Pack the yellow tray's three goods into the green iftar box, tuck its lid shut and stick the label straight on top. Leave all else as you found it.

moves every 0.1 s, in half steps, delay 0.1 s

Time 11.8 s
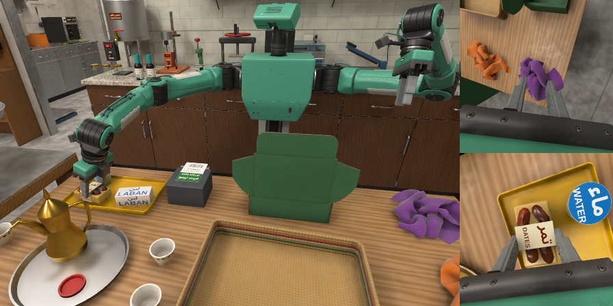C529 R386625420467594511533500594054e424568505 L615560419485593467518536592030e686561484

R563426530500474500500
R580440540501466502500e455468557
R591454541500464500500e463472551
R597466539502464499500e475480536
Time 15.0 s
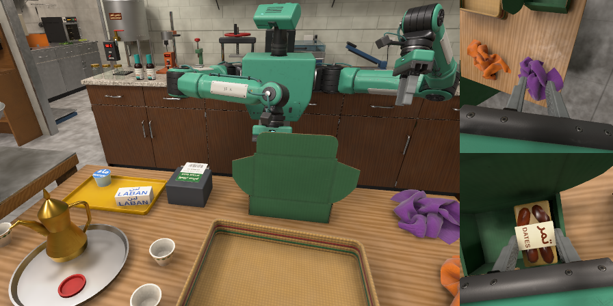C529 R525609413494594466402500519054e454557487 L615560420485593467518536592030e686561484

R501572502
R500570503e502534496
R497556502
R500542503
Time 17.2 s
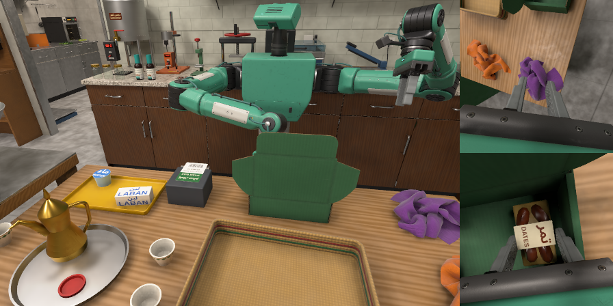C529 R525624413494594466402500519059e453563486 L615560419485593467518536592030e686561484

R488398511500504500500
R457418530502516499500
R426448548502528499500
R405472557503534498500e427484543
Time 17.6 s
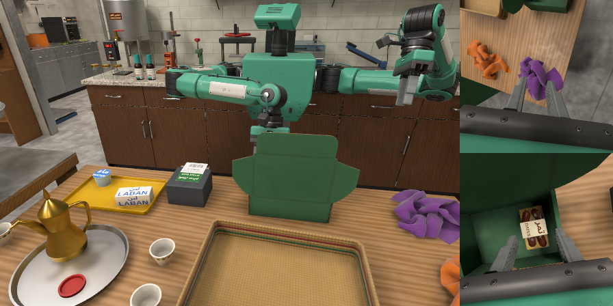C529 R522607416492594467403500524059e450555488 L616560419485593467518536592030e685561484

R399488559503536498500e425492547
R397496556503536498500e426496551
R396500551503538498507
R393500544503538498500
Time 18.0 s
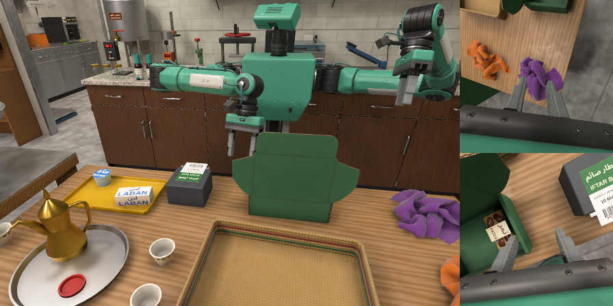C529 R498603429485595472414502551062e430553502 L615560420485593467518536592030e685561484

R389500536503536498500
R386500526502536496500e446510551
R387502513502538496500e455506547
R387504500503538498500e465506539
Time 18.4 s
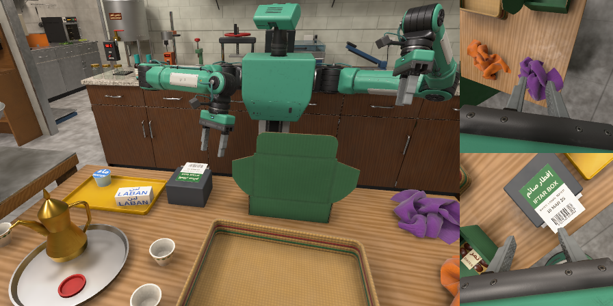C529 R475603435481596478431503572066e418555513 L615560420485593467518536592030e686561484

R390504490503536498500e475508529
R392506479503536498500e485510516
R393510471503536498500e492512509
R397514463503536498500e502510496
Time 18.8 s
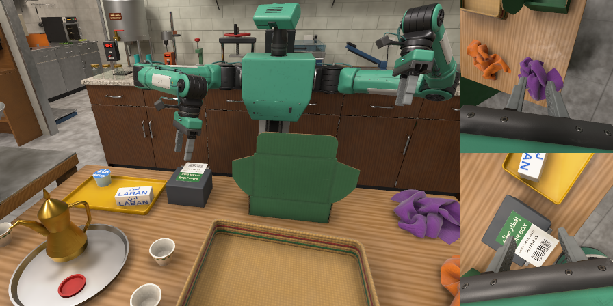C529 R451605432478597486453502588066e413557518 L615560420485593467518536592030e686561484

R400516458502536499500
R405520451500536497500
R410526450500534497500
R425534457502530499500
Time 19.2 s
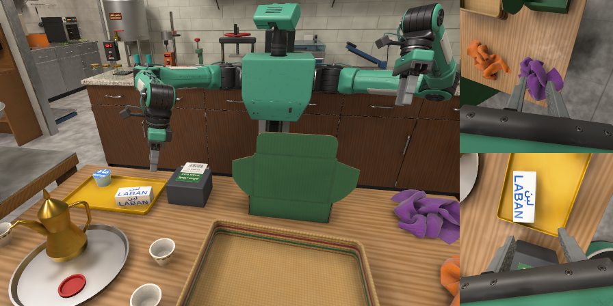C529 R430609423478597494479501598066e416559514 L615560420485593466518536592030e685561484

R443538465500522500500
R470524480500512500500
hold
R503496500498500501500
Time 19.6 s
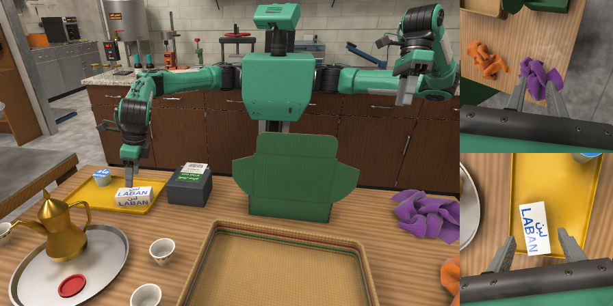C529 R419616417478598499493499600066e420562510 L615560419485593467518536592030e685561484

hold
R503504500
R503526500
R504548499500502500500e507518492
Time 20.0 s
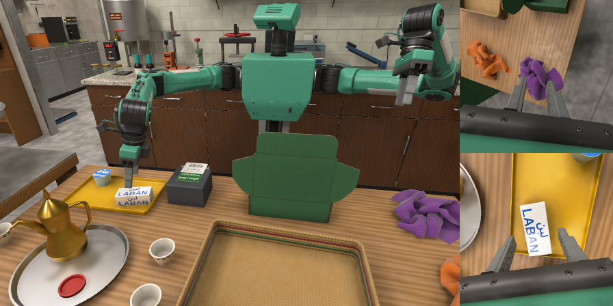C529 R420616417478597498493500600066e419563510 L615560420485593466518536592030e686561484

R503556500e507518492
R500548500
R500538503
R500528503500500500496
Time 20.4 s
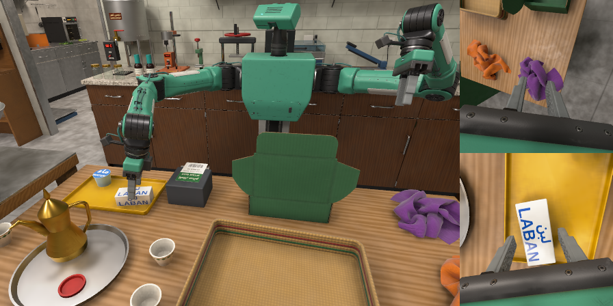C529 R420627416477597499494500600066e420567509 L615560419485593467518536592030e686561484

R500516503
hold
R501500502500500500496
hold
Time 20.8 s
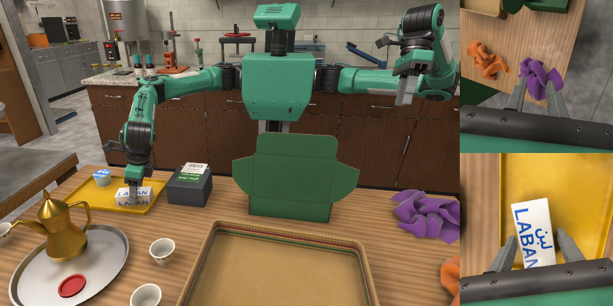C529 R420631416477597499494500600062e420568509 L615560419485593467518536592030e686561484

R500498503499500498496
hold
R500498503498500501496
hold
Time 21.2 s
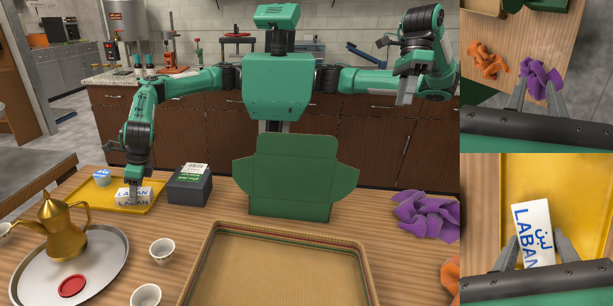C529 R420631416478598498494500600050e420568509 L615560420485593467518536592030e686561484

R501498502500500500496
hold
R501498502500500500496
hold
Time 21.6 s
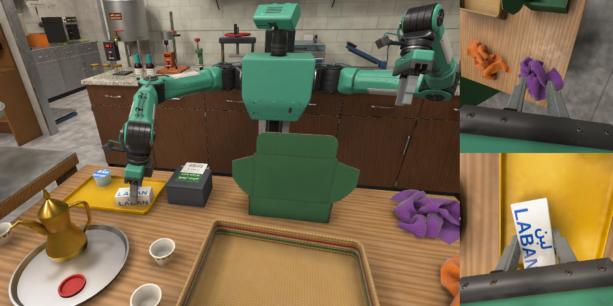C529 R420631416477597499494500600047e420568509 L615560420485593467518536592030e686561484

hold
hold
R501498502500500500506
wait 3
R501468504
R504436509
R514410522500490500500
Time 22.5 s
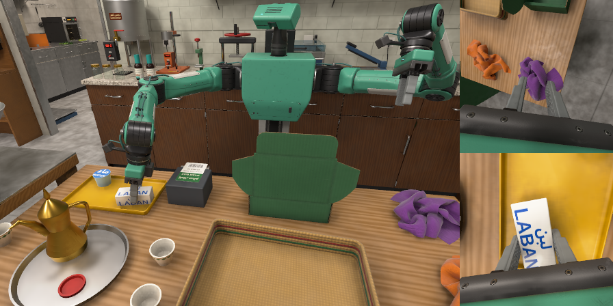C529 R420629416477597499494500600047e420568509 L615560419485593467518536592030e686561484

R528404537500480500500e481458527
R545412546500476500500e479460531
R561426551500476500500e482468529
R578440547500474500500e490474517
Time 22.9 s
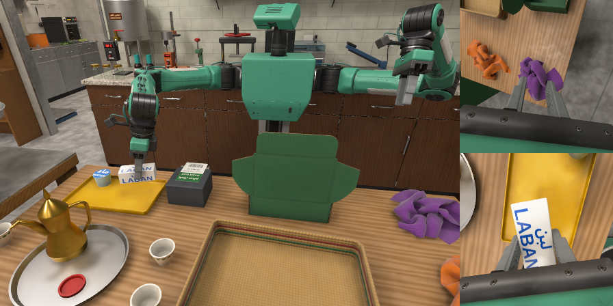C529 R428609424478597495480500598047e414558517 L615560420485593467518536592030e686561484

R590450540500474500500
R600462532500474500500
R606470525502472499500
R609476518503472500500e527486470
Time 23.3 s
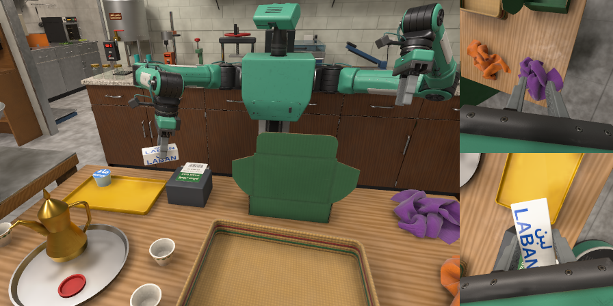C529 R447599431479597490461501592047e415554517 L615560420485593467518536592030e685561484

R608480511500474500500e532484466
R610486507500474500500e537486462
R611488504500474500500e545492453
R611490501500474500500e549490453
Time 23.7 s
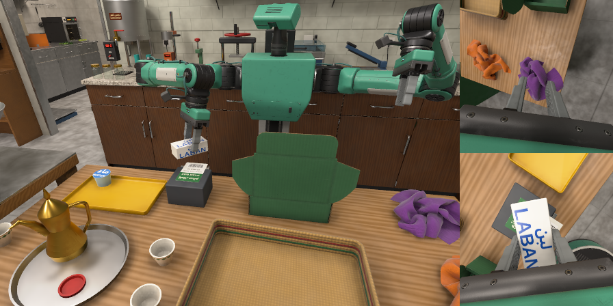C529 R470596433481597487444500583047e422551509 L615560419485593467518536592030e685561484

R610492500500474500500
R609494498500474500500
R609496495499474498500
R608498491499474498500e565496453
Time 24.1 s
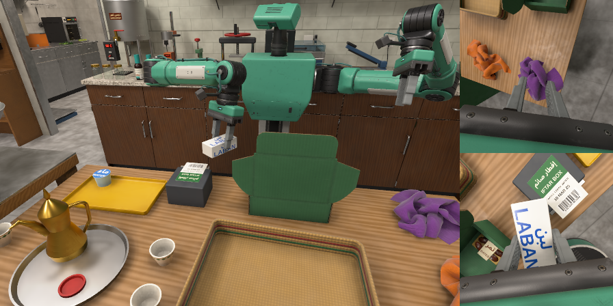C529 R494595432484597484429500570047e434550499 L615560419485593467518536592030e685561484

R607500489500474500500e572494453
R608500486500474500500e576498455
R607502482499474498500e580502457
R606506478499472498500e583506460
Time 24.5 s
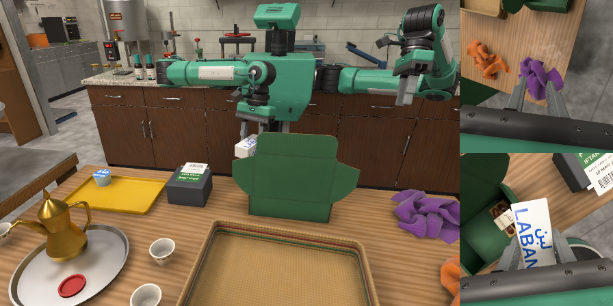C529 R515595429487597482418500557047e446549492 L615560419485593467518536592030e686561484

R602508473500472500500e587510462
R599512465498474501500e592510466
R595516456497474500500e594516469
R586524445499474498500e595522473
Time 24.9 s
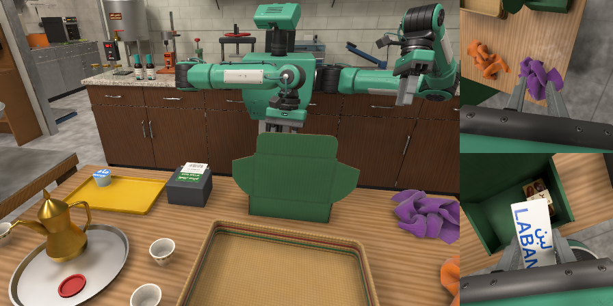C529 R540598421491597479407499538047e470551482 L615560419485593467518536592030e685561484

R574532439499476498500
R551542444497480500500
R527544457497484500500
R508528477
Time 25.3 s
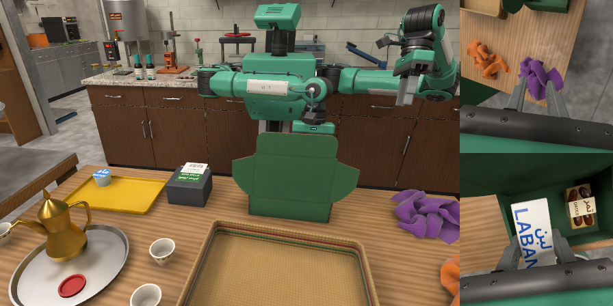C529 R555606409495597478402500522047e485557479 L615560419485593467518536592030e685561484

hold
R497496502
hold
hold
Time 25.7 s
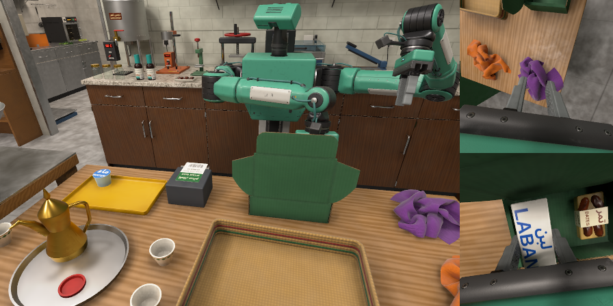C529 R555609407496597478402500519047e486558479 L615560420485593467518536592030e685561484

hold
R497498502
R495498504
hold
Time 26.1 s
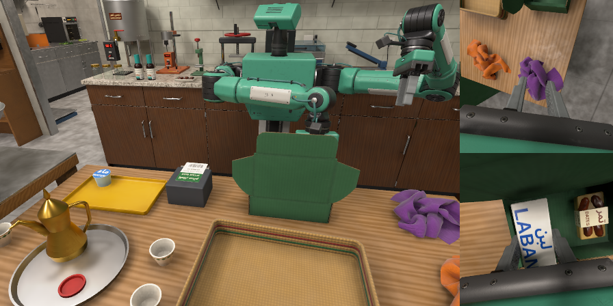C529 R555609407496597478402500520047e485558479 L615560419485593467518536592030e685561484

hold
hold
R498528501
R498558501
R498572501500498500500e500540497
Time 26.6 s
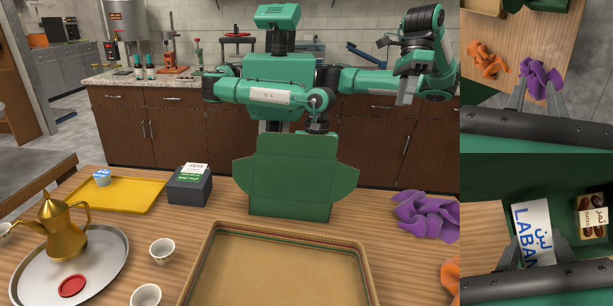C529 R555614407496597478402500520047e485562478 L615560420485593466518536592030e685561484

R498564501e503534498
R498552504e508526497
R500540503
R498524501
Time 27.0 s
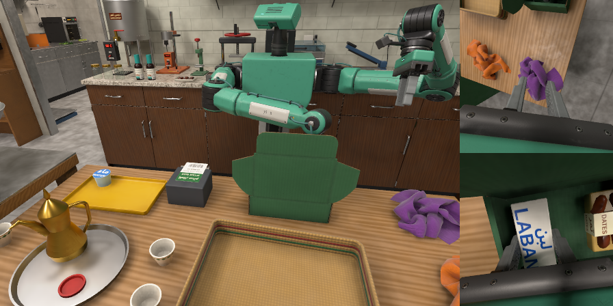C529 R555627407496597478402500519047e485567478 L615560419485593467518536592030e685561483

R497516502500500500510
R497508502500500500504
hold
R500500503
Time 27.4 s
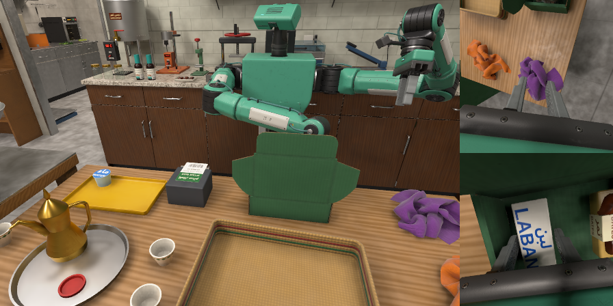C529 R555631407496597478402500519052e485569478 L615560419485593467518536592030e685561483

hold
hold
hold
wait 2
R498460501
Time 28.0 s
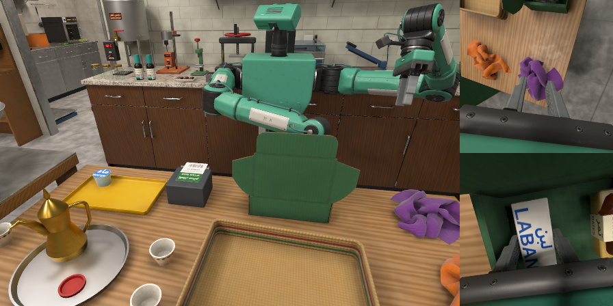C529 R555631407496597478402500519051e485569478 L615560419485593467518536592030e685561483

R497420502
R493396508
R484398515e485448506
R454422532498504501500e447454513
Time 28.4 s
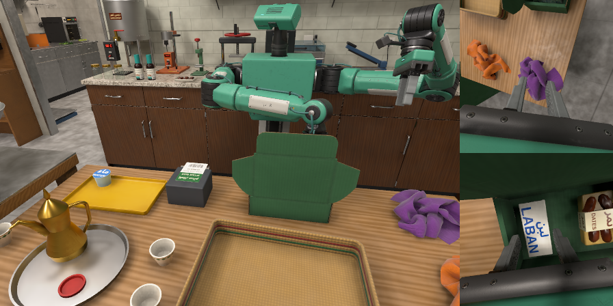C529 R553612408496597478402500519051e483560479 L615560420485593467518536592030e685561484

R423452551498508501500e413466518
R402476559498510501500
R399484559498510501500
R400494560500510500500
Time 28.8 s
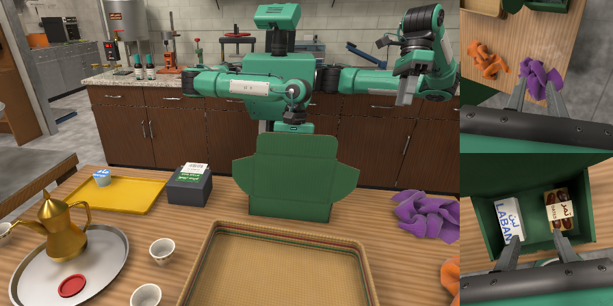C529 R535605419493597476403500525051e462554484 L615560419485593467518536592030e685561484

R399496559500510500500e399500542
R397498556498510501500e405494547
R395500554498510501504
R394500552498510501500
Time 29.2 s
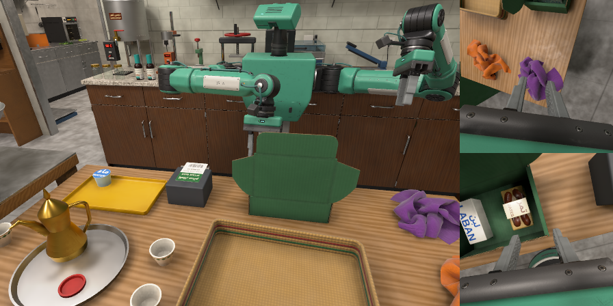C529 R517604429492596475405500531051e445553491 L615560420485593467518536592030e686561484

R393500548498510501525
R391500545500510500500e419502566
R390500540500510500500
R388500534498510501500
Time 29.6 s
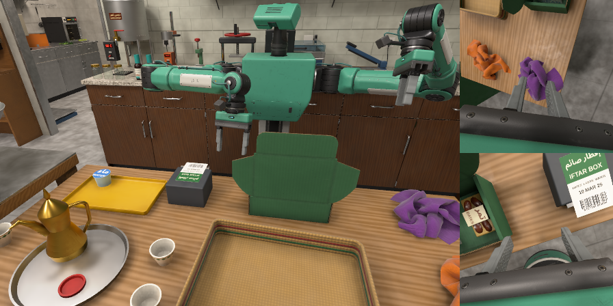C529 R491604440490596475408500539076e422554509 L615560419485593467518536592030e686561484

R389502532500510503500
R388500527500510503500
R387500523498510501500e447508575
R386500518498510501500
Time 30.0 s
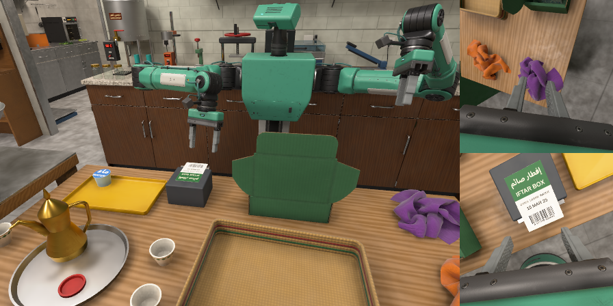C529 R470605445487596475410499544076e411557521 L615560419485593467518536592030e686561484

R387500513498510501500
R386500508497510502500
R385502504497510502500e474510555
R386504501498510501500e479508548
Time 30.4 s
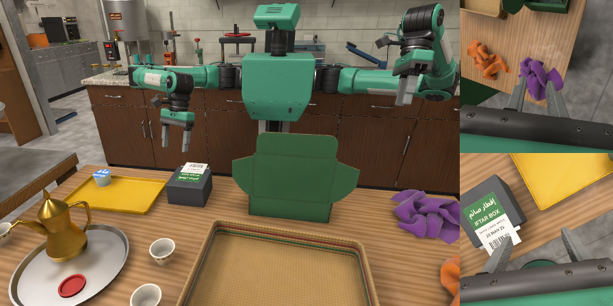C529 R442605448484595474414500551076e401560540 L615560420485593467518536592030e685561484

R386502498498510501500e483508543
R388504494497510502500e487510535
R388504492497510502500e491510524
R387506490498510501500e493512518
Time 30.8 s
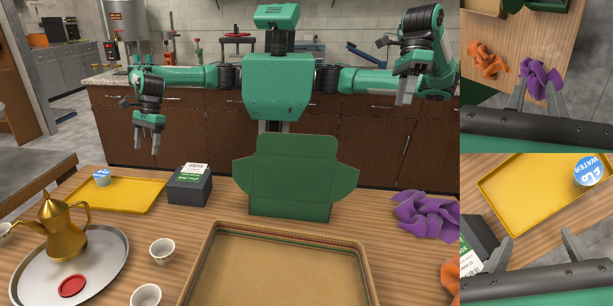C529 R418607446481595474418500558076e398562548 L615560420485593467518536592030e685561484

R388508487497510502500e496510511
R388512484497510502500e498508504
R392514484497510502500e501506494
R406522486498508501500e503506488
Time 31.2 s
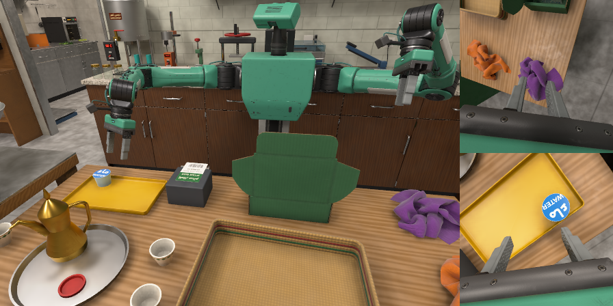C529 R397609444479594474422500563076e397564550 L615560420485593467518536592030e686561484

R426528485498506501500
R458518491
hold
hold
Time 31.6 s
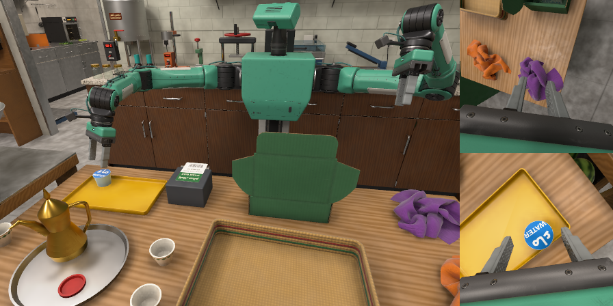C529 R383614441478594474424500565076e397565549 L615560419485593467518536592030e686561484

R504496502498500501500
hold
R501504502
R501524504
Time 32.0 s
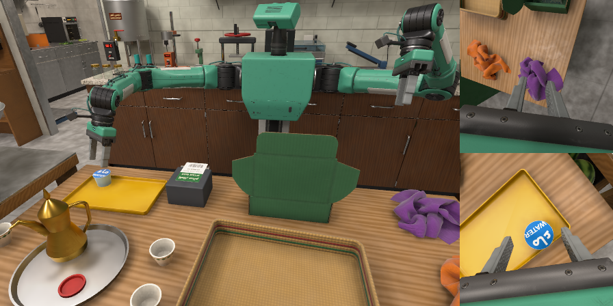C529 R383614441478594474424500565076e397565549 L615560420485593467518536592030e686561484

R499546506
R499554506
R502548503
R501536502
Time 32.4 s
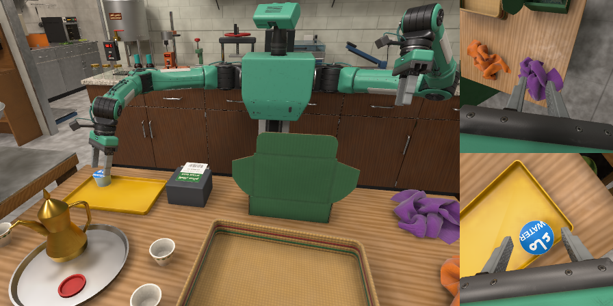C529 R383625442478594474424500565076e397569549 L615560420485593467518536592030e686561484

R501526502500500500496
R501514502
R501504502500500500496
R501500502
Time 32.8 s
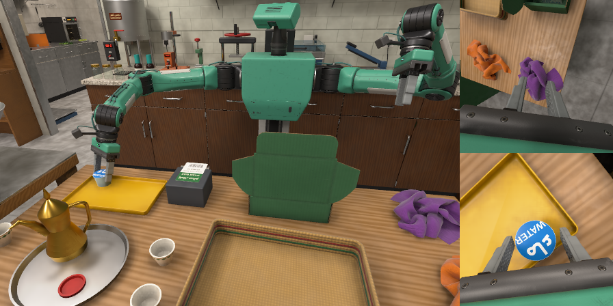C529 R383629442478594474424500565070e397570549 L615560420485593467518536592030e686561484

R501498502500500500496
hold
R501498502500500500496
hold
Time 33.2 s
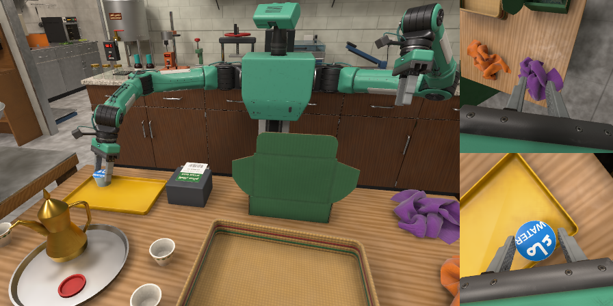C529 R383629442478594474424500565062e397570549 L615560420485593467518536592030e686561484

R501498502500500500496
hold
R501496502500500500496
hold
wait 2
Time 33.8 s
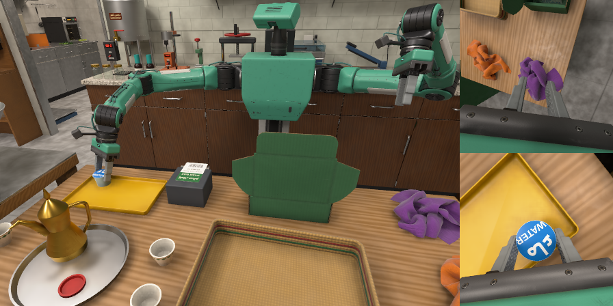C529 R383629442478594474424500565056e397570549 L615560420485593467518536592030e686561484

R504496502498500501496
hold
hold
hold
R504466502e503484498
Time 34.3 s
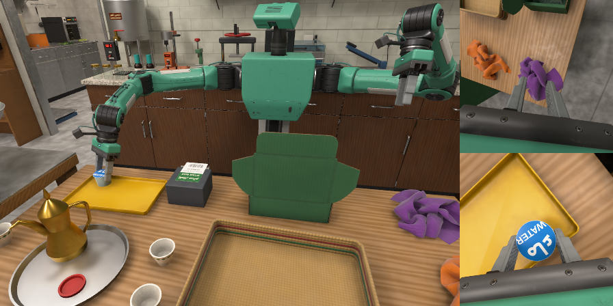C529 R384629442477594474424500565055e397570549 L615560420485593467518536592030e686561484

R512434503500498500500
R540420497500488500500
R570428490500476500500
R592442483500468500500
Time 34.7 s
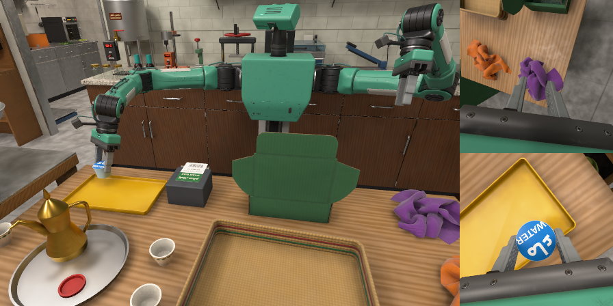C529 R389617441479594472420500561055e397566549 L615560420485593466518536592030e685561484

R604454482500464500500
R608466481500464500500e511482469
R610470480500466500500
R611474481500466500500
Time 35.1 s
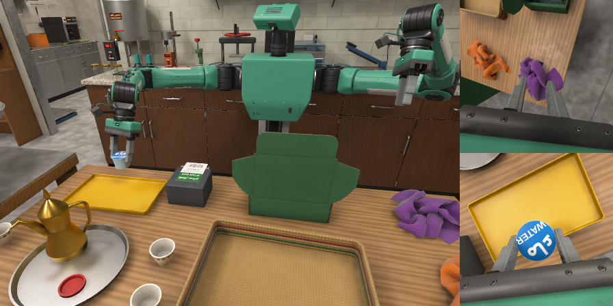C529 R408609437486594469409500541055e398563546 L615560419485593467518536592030e685561484

R611478481500464500500
R612480483500464500500
R612482483500466500500e522488453
R611486481500466500500e526490448
